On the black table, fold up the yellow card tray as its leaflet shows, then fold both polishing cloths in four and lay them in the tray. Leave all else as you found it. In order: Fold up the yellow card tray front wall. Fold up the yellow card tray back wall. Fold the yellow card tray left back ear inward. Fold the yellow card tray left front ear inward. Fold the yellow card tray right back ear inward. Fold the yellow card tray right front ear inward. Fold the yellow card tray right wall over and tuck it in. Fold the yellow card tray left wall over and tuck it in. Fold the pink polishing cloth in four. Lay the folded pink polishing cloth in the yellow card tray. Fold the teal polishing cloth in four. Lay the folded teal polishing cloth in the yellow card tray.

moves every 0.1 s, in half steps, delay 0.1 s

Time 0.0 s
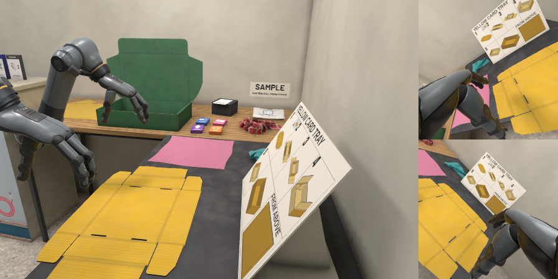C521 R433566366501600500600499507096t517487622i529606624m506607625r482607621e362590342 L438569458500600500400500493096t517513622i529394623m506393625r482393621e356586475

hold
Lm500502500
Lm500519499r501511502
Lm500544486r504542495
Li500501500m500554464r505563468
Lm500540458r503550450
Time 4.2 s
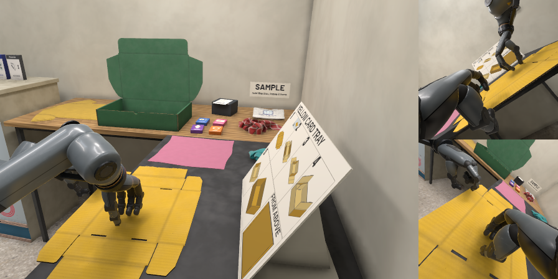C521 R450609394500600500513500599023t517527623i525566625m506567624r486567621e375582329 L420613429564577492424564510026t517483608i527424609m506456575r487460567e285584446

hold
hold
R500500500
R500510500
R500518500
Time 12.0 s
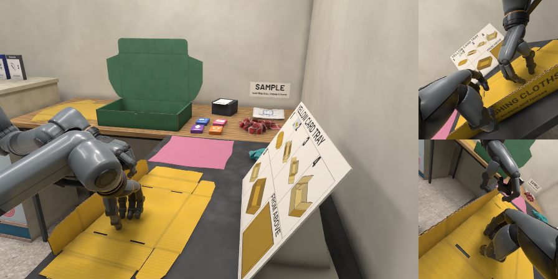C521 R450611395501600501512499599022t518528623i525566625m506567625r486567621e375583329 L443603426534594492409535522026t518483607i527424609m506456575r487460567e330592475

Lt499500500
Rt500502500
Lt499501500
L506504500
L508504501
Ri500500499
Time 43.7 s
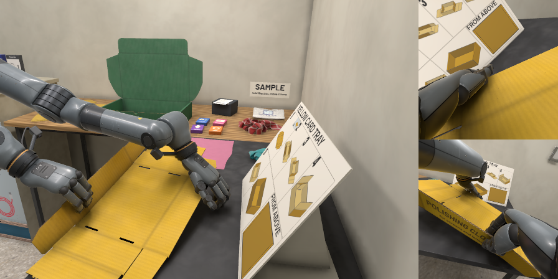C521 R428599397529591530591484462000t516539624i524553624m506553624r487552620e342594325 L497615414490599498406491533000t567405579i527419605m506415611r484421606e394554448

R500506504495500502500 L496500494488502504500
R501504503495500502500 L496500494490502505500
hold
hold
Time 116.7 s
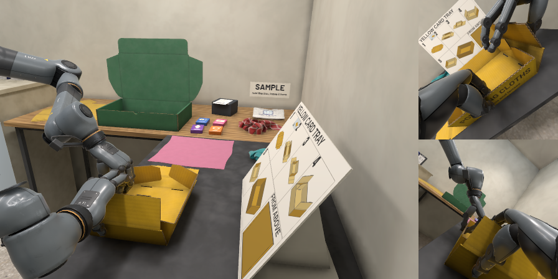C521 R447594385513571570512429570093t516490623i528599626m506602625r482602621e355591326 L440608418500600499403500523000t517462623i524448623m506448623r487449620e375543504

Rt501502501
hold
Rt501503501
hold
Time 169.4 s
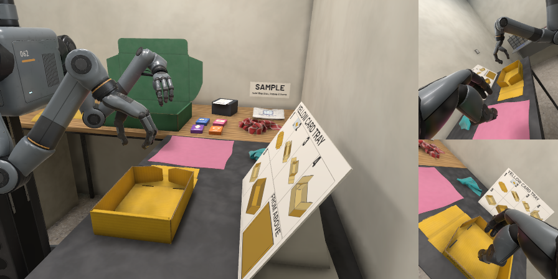C521 R451573423500600500600500497041t517518623i526576625m506576625r485576621e371591411 L457570521514588455473547584033t517478623i526429625m506428624r485428620e379592547

B500500469
B500500477
R501498503 L499500502 B500500484
B500500491
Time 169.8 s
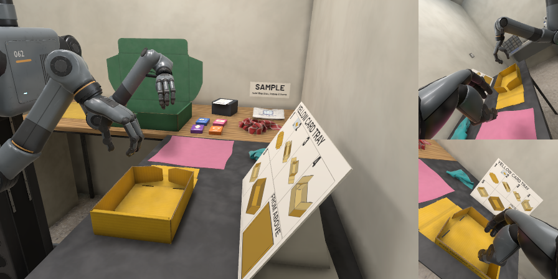C521 R447572415500600500599500490041t517518623i526576625m506576625r485576621e365591409 L459570512510588454480547586033t517478623i526429625m506428624r485428620e384592544

L499500502
hold
hold
R500500500
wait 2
R492514493t500504500i500495500m500495500r500495500 L514508480496508500500t500505500i500495500m500495500r500495501e504496518
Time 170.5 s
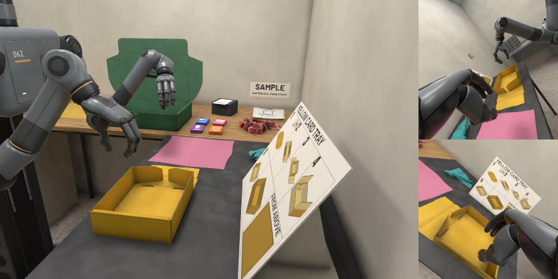C521 R446572415500600500599500489041t517518623i526576625m506576625r485576621e365591409 L459570511510588454480547586033t517478623i526429625m506428624r485428620e384592543

R482528485500502500500 L526518459492514499500t500511500i501489500m500489500r499490501e510492536
R479536481500504500500t500504500i500495500m500495500r500495500 L531524452489516500500t500512500i501489500m500488500r499489500e516490532
R481538482500504500500t500503500i500496500m500496500r500496500 L530528454487518500500e521492506
R485538484t500503500 L530530456486518497500m500497500e523492496
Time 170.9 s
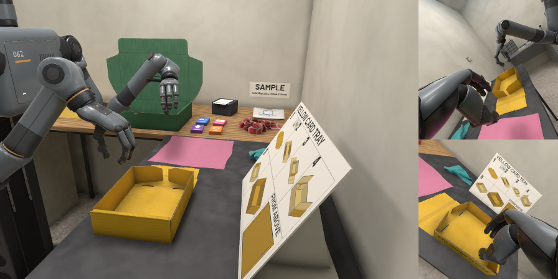C521 R443578412500600500599500488032t517522623i526570625m506570625r485571621e356593409 L464574503505585448488552585054t517489623i527418625m506417624r484418621e388590548

R486540486500504500500t500503500r500498500 L527532457486518497500i500499500e522490508
R488540491t500504499i500497499m500498499 L523536462487518500500e523490507
R493540495500502500500t499500500i500499500m500499500 L520538469487518500500
R496540499t500502500i500498500m500499500 L517538472487516500500
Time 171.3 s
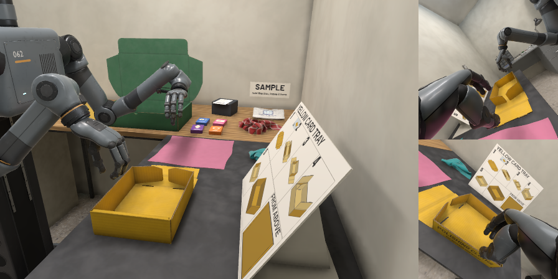C521 R440587409500600500599500486025t517526623i525567624m506567624r485569621e347594410 L469581494498580440500560580058t517491623i527417625m506416624r484416621e393588548

R498542499t500507499i500496499m500498500 L512540474488516498500
R500540500t500500501i500501500m500501500 L508540479490514498500
R500538500 L506540485489512500500
R497538501 L504542491489506502500e504496500
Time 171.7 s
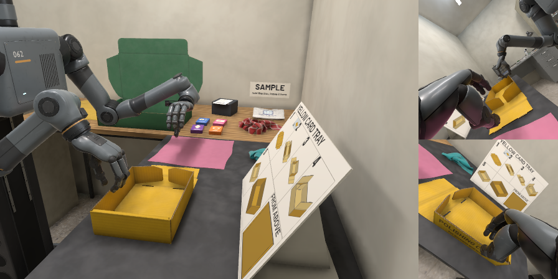C521 R440595409499600500599501485022t517528623i525566624m506567624r485568621e341595411 L472590489491575434510567574058t517491623i527417625m506416624r484416621e397587545

R497536501 L501542492487502501500e498498510
R500534500 L500542494489500500500e495500507
R500532500 L500542496489500500500
R500530500 L498540495490500503500
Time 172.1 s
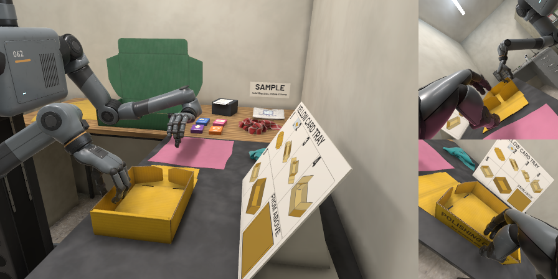C521 R440603409499600500599500485026t517526624i525568624m506568624r485568621e337594412 L472599487489568428511573567058t517491623i527417625m506416624r484416621e396587546

R500526500 L497534497491500501500
R498516499 L498520499
hold
hold
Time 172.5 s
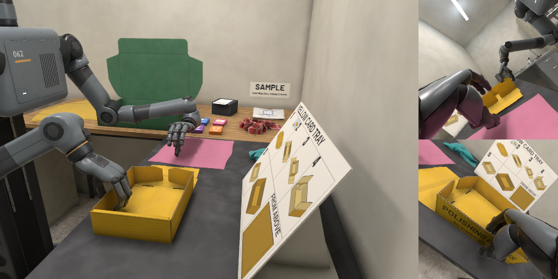C521 R440607409499600500599500485026t517526624i525568624m506568624r485568621e335594412 L471604486488564424510577563058t517491623i527417625m506416624r484416621e396587545

L500500500
hold
hold
Rt500506500i500496500m500495500r500496500
hold
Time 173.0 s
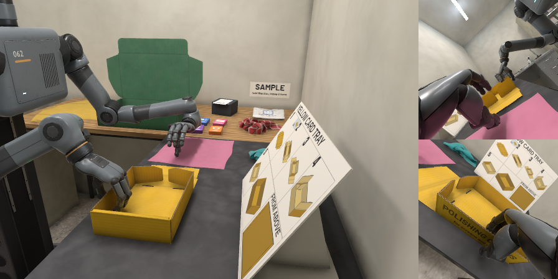C521 R440607409500600500599500485024t517527624i525567625m506567624r486568621e335594412 L471605486488564424510576564058t517491623i527417625m506416624r484416621e396587545

Rt500506500i500496500m500495500r500495500
Rt500505500i500496500m500495500r500495500
Rt500505500i500496500m500495500r500495500
Rt500505500i500495500m500495500r500495500
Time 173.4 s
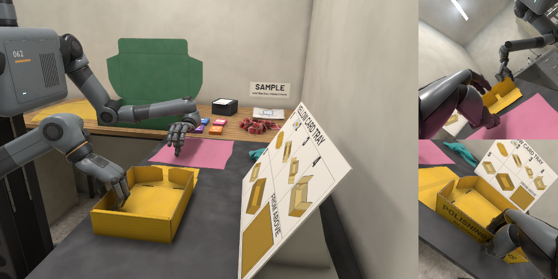C521 R440607409500600500599500485010t517534624i525561625m506560625r486561621e335594412 L471604486488565424510576564058t517491623i527417625m506416624r484416621e396587545

Rt500506500i500495500m500495500r500495500
Rt500506500i500495500m500495500r500495500
Rt500505499i500495500m500495500r500495500
Rt500501499i500495500m500499500r500495500
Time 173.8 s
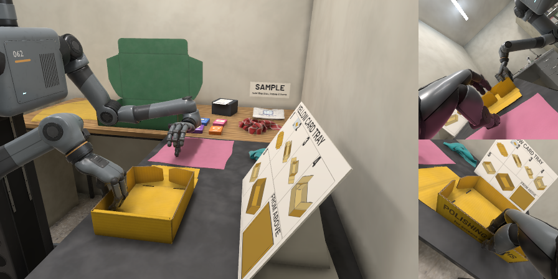C521 R440607409500600500599500485000t517539624i524556625m506555625r487555621e335594412 L471604486488565424510576564058t517491623i527417625m506416624r484416621e396587545

Rt501508498i500497499m500498499r500499500
Rt502519493i499493496m500496497r500498499
Rt504529488i499489494m500493496r500496498
Rt504529487i499486494m500492496
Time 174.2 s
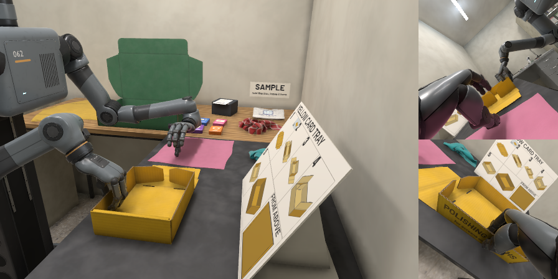C521 R440607409500600500599500485000t517541624i524555624m506555624r487554621e335594412 L471604486488565424510576564058t517491623i527417625m506416624r484416621e396587545

hold
hold
Ri499485493
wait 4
R500498500503502499500
R501494498505502498500
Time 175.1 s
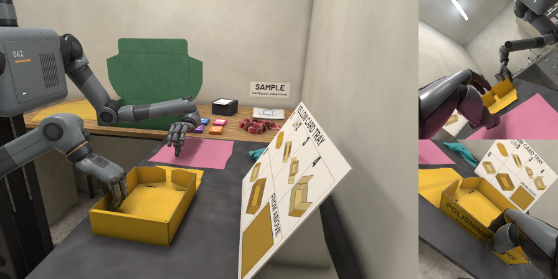C521 R440607409500600501599500485000t517541624i524555624m506555624r487554621e334594413 L471604486488565424510576564058t517491623i527417625m506416624r484416621e396587545

R499492497509500499500
R500490494511500498500
R499488491514500497500e500498489
R499486491516500497500e499498485
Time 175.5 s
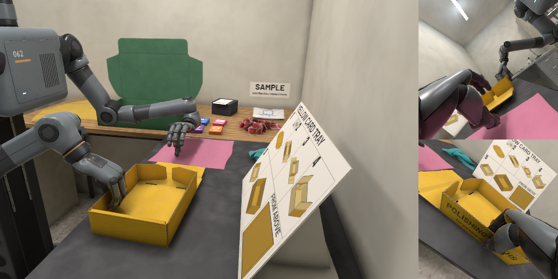C521 R440605408502600508599500485000t517541624i524555624m506555624r487553621e334594412 L471605486488564424510576564058t517491623i527417625m506416624r484416621e396587545

R497486490518500498500
R499486491518500498500
R499488491516502497500e498498489
R499488491516502497500e497496484
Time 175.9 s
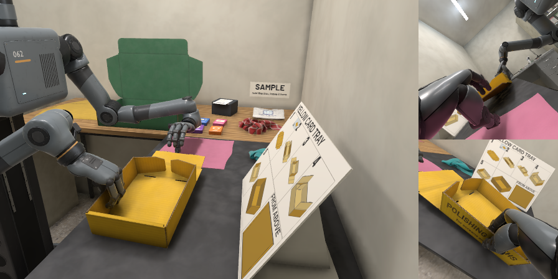C521 R440602407503598520599500485000t517541624i524555624m506555624r487553621e334594410 L471605486488564424510576564058t517491623i527417625m506416624r484416621e396587545

R497490490513500499500
R498490493511500500500
R500494496507500498500
R501498498504500500500
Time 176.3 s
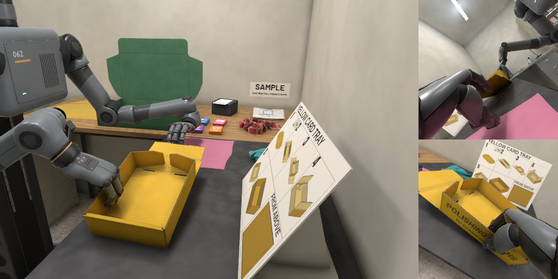C521 R440600406504596528599500485000t517541624i524555624m506555624r487553621e334593409 L471604486488565424510576564058t517491623i527417625m506416624r484416621e396587545

hold
hold
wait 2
L500500496
L500500489
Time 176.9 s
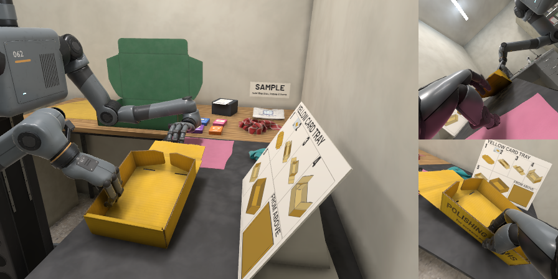C521 R440601406504596529599500485000t517541624i524555624m506555624r487553621e335594409 L471604486488565424510576564058t517491623i527417625m506416624r484416621e396587544

L497498480e498500506
L495498473e498498512
R498498499 L494500470e498500506
L494500470
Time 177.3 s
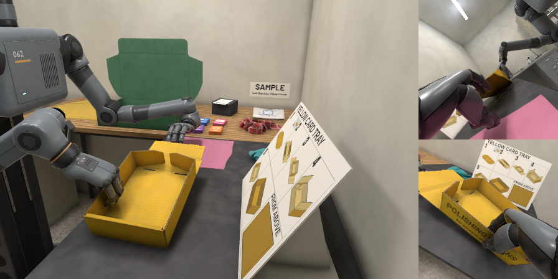C521 R440600406504596529599500485000t517541624i524555624m506555624r487553621e335593409 L471604482488565425510576564058t517491623i527417625m506416624r484416621e396587545

R500502500498500499500 L496500471
R501504503496500500500 L497500475
R500506504493500502500 L497498480
R501506509491500501500 L497498484
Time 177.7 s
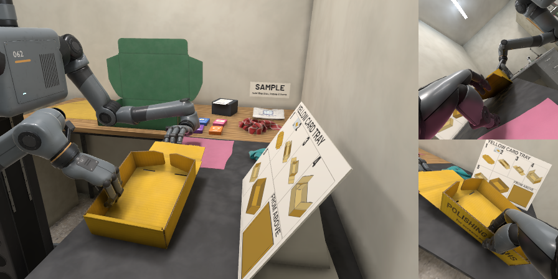C521 R440601406504596526599500485000t517541624i524555624m506555624r487553621e334593409 L470604476488565425510576564058t517491623i527417625m506416624r484416621e396588543

R500510511489500502500 L497498486
R501512509484500503500 L496498488e502498507
R501514509484500503500 L498498489499500502500e503496514
R500514511484500503500 L500498489e504496512
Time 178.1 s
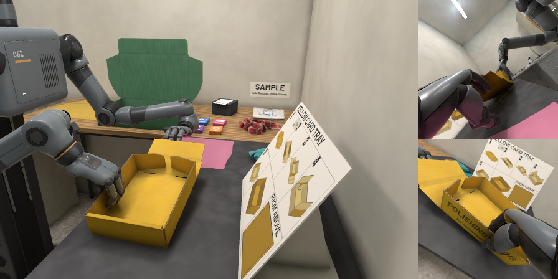C521 R440603407503599517599500485000t517541624i524555624m506554624r487553621e334593409 L469604473488565425510576564058t517491623i527417625m506416625r484416621e396587544

R500518511483500504500 L498498489
R501520509484498503500 L498496489
R501520509486498503500 L499496491m500498500
R502520507489500502500 L500496494m500497500
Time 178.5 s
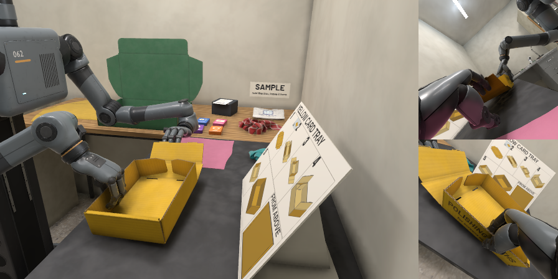C521 R440605408502600505599499485000t517541624i524555624m506554624r487552620e334593408 L469604471488564424510577563057t517491623i527417625m506418624r484416621e396587544

R500520504492500504500 L501496496m500496500
R499518502 L500496496
Lm500495501
R500510500499500502500 Li500497500
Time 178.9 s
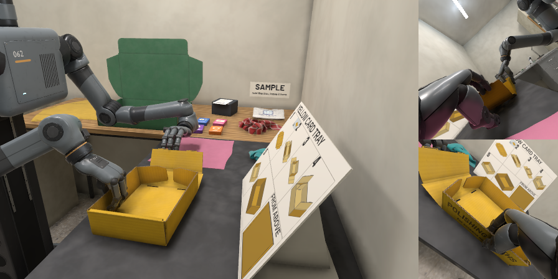C521 R440608409500600500599500485000t517541624i524555624m506554624r487552620e334593408 L469603470488564424510577563057t517491623i527418625m506416624r484416621e396587544

hold
R498510499 Lm500498500
hold
Li500498500
hold
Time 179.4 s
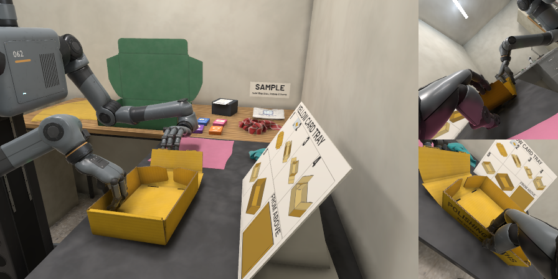C521 R440608409500600500599499485000t517541624i524555624m506554624r487552620e334593408 L469603470488564424510577563059t517491623i527417625m506415625r484416621e396587544

L501500496501502498500i500497500m500499500
R500512500 L501500492503506499500
L500498489502508501500i500497499
R501514498 L500498487502508501500
L503498486503508499500
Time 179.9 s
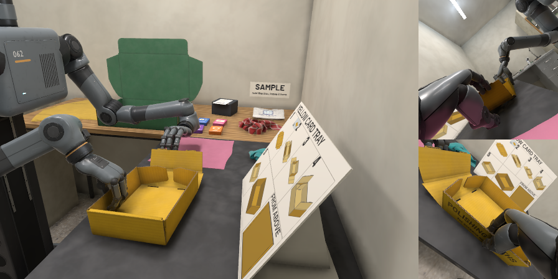C521 R440608409501600500599499485000t517541624i524555624m506554624r487552620e334593408 L469602469485565425512576563059t517491623i527416624m506415625r484416621e399586543

L503498486503508499500m500499500
R502516501 L501498485i500499500m500499500
L500496483502502501500m500499500
L503496482m500499500
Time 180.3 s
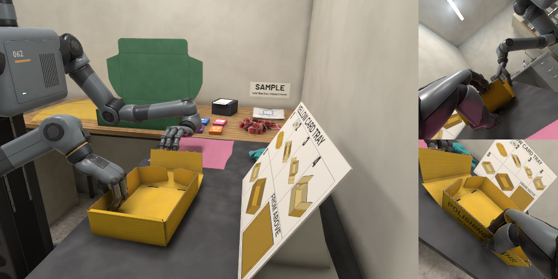C521 R441608409501600499599499485000t517541624i524555624m506554624r487552620e334593408 L469602467482565426516576564059t517491623i527415624m506415624r484416621e401585542

L503496482503500499500i500500501m500499500
L504496482503500499500m500499500
L502496484
L502498490502500501500
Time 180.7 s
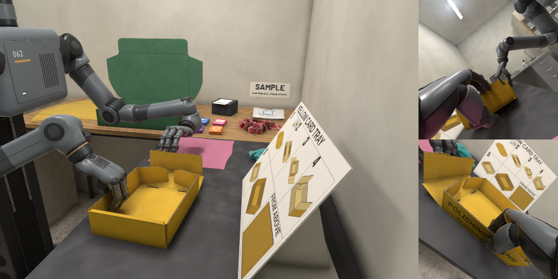C521 R441608409501600499599499485000t517541624i524555624m506554624r487552620e334593408 L469601464482567427516575565058t517491623i527417625m506416624r484416621e402585541

Li500497500
Lm500500501
Li500496500
L503500499
L505494508504502500500
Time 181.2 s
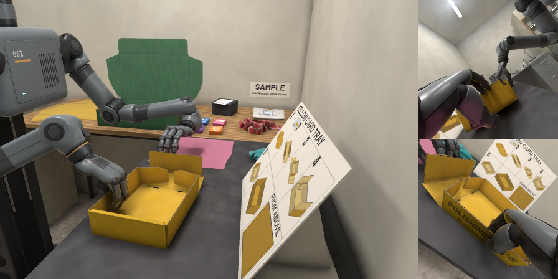C521 R441608409501600499599499485000t517541624i524555624m506554624r487552620e334593408 L469601463482567428516574565058t517491623i527417625m506416625r484416621e402585541

L511488517507504498500i500496500
L513478516510504497500m500500499
L515472510511500498500
L514474503514500497500i500499500
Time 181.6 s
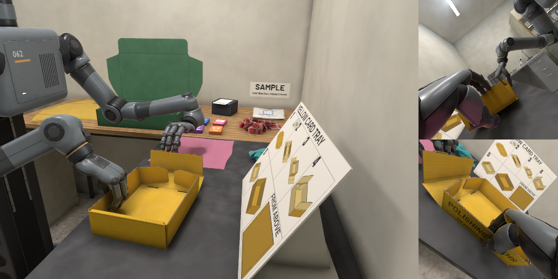C521 R441608409501600499599499485000t517541624i524555624m506554624r487552620e334593408 L471597466482571432519570569060t517491623i527414625m506416625r484416621e405582543

L513480500514500497500i500502499
L512490496514500497500
L512500492514500497500i500502500
L508504484512500496500
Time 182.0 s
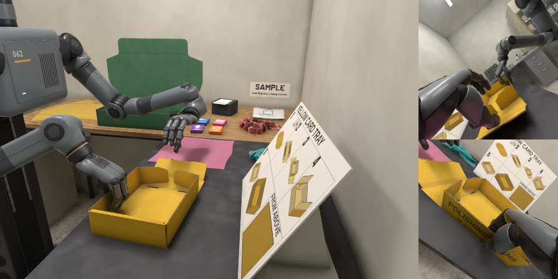C521 R441608409501600499599499485000t517541624i524555624m506554624r487552620e334593408 L473594466484578440520562575059t517491623i527416624m506416624r484416621e408580543

Rt505527488m500494498 L507508481512500496500
L506510479512500496500
L506510479514500497500
L505514481513500499500
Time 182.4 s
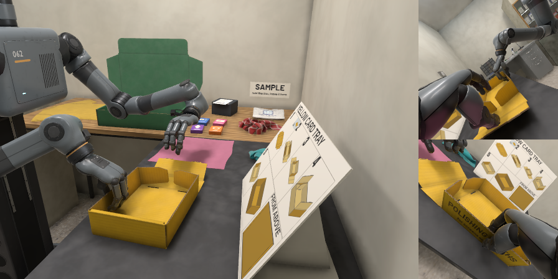C521 R441608409501600499599499485000t517541624i524555624m506554624r487552620e334593408 L474595463486584447522555581058t517491623i527416625m506416624r484416621e411578542

L503516480511498498500
L504520478511498498500
L503522480512500496500
L503526482512500496500
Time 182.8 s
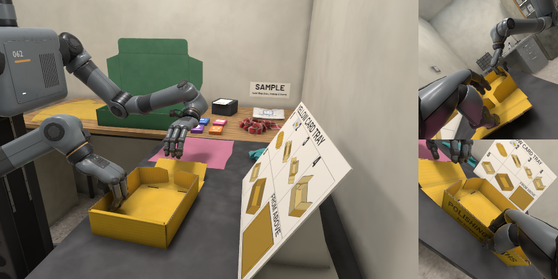C521 R441608409501600499599499485000t517541624i524555624m506554624r487552620e334593408 L475599459488589455522547586058t517491623i527416625m506416624r484416621e412577540

L501526485510500497500
L500524489510500497500
L501522492510500497500
L500522494507500498500
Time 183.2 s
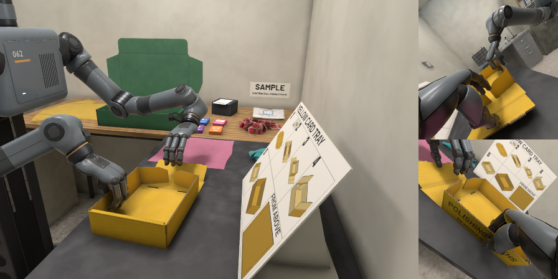C521 R441608409501600499599499485000t517541624i524555624m506554624r487552620e334593408 L475604456490592462524539589058t517491623i527416625m506416624r484416621e413577538

L502520494504500500500t500500501
L501514496
hold
hold
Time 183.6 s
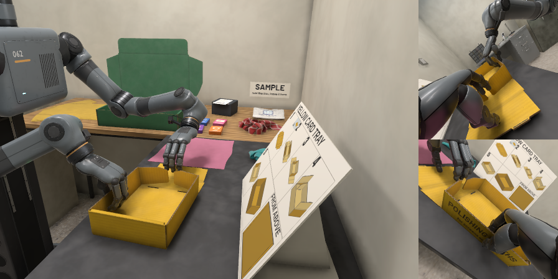C521 R441608409501600499599499485000t517541624i524555624m506554624r487552620e334593408 L475607455491593465524536590058t517491624i527416625m506416624r484416621e413577538

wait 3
L503504499t501499499
hold
hold
Lt500501500
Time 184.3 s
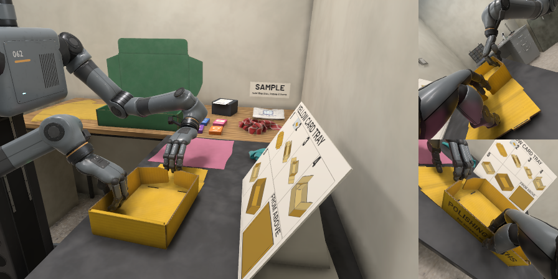C521 R441608409501600499599499485000t517541624i524555624m506554624r487552620e334593408 L475608455491593465524536590057t517490623i527416625m506416624r484416621e413577537

hold
L503500499502500501500t500503500i500498500m500498500r500498500
L503498503504500500500t500510500i501492500m500492500r499492500
L503494510508500496500t500517500i501487500m500487500r499488500
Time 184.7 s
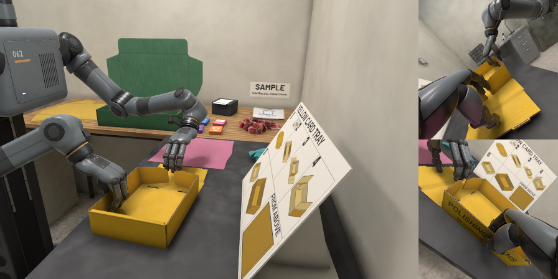C521 R441608409501600499599499485000t517541624i524555624m506554624r487552620e334593408 L475607456491594466524535591063t517492623i527413625m506413624r484413621e413577538

L504488512512500496500t500521498i501485500m500484500r499485500
L505482510517500496500t501520496i501489499m500485500r499487500
L505482508517500496500t500516494
L504484506514500497500t500503499i501495499r500495500
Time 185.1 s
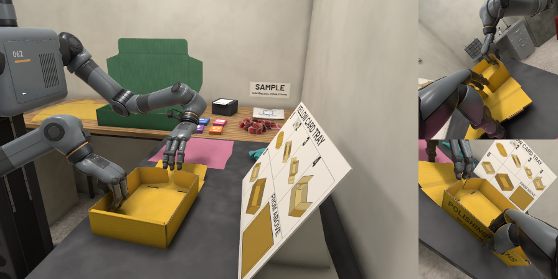C521 R441608409501600499599499485000t517541624i524555624m506554624r487552620e334593408 L475604458494597476525524594096t518517620i529398624m506394625r482396621e415575539

L504488506511500498500t499496501r500497500
L504492506509500499500t500494503
L504496506506500500500
L502500505t500499501
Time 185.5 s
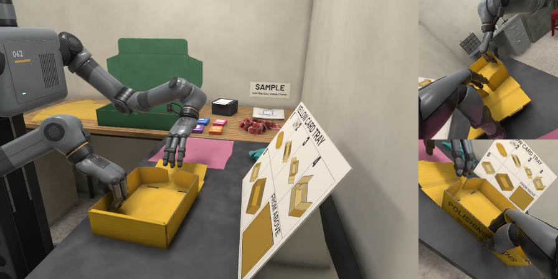C521 R441608409501600499599499485000t517541624i524555624m506554624r487552620e334593408 L476602460495598483525518595096t517514622i529394623m506393624r482393621e417573540

L502504505498500499500
L504506508496500500500
L504506506
L504508506495500502500
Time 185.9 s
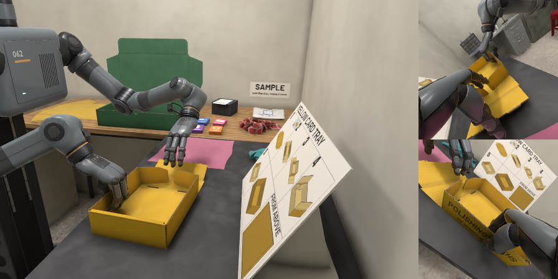C521 R441608409501600499599499485000t517541624i524555624m506554624r487552620e334593408 L476603461495598481525519595096t517513622i529394623m506393624r482393621e416574541

L503508503
L501508503496500500500
L502506501497500501500
hold
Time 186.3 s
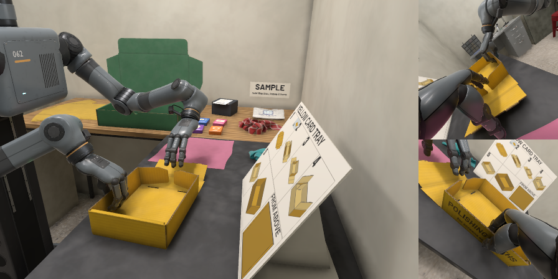C521 R441608409501600499599499485000t517541624i524555624m506554624r487552620e334593408 L476604462494597478525522594096t517513622i529394623m506393624r482393621e415575541

hold
hold
L503502503495500502500t500492502i499509501m500506500r501506500
L504504506489500502500t500487502i499515501m500511500r501511500
